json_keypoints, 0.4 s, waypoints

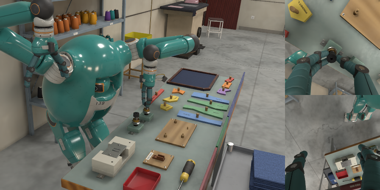R 285 -419 1126, 0 0 -100, 0 100 0, 126, tips 0 -75 146, 12 74 147, -12 74 147. L 379 27 930, 0 -1 -100, 77 -64 0, 16, tips 0 17 145, 12 -17 146, -12 -16 146. Base. Camera 1158 -962 1495, -58 71 -39, 76 65 6
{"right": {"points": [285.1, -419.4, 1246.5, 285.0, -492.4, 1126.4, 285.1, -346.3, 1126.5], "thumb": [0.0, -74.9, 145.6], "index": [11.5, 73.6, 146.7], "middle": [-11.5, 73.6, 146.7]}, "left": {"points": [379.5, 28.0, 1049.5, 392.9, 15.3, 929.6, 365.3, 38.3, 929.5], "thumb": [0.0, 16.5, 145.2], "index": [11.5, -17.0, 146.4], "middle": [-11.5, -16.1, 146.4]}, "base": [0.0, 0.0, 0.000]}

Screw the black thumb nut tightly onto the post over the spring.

{"right": {"points": [285.2, -419.2, 1246.4, 285.1, -492.2, 1126.4, 285.1, -346.1, 1126.4]}, "left": {"points": [378.7, 27.3, 1049.8, 378.5, 15.8, 929.8, 378.0, 36.9, 929.7], "thumb": [0.0, 3.1, 139.9], "index": [11.5, -6.5, 143.0], "middle": [-11.5, -5.3, 142.5]}, "base": [0.0, 0.2, 0.000]}
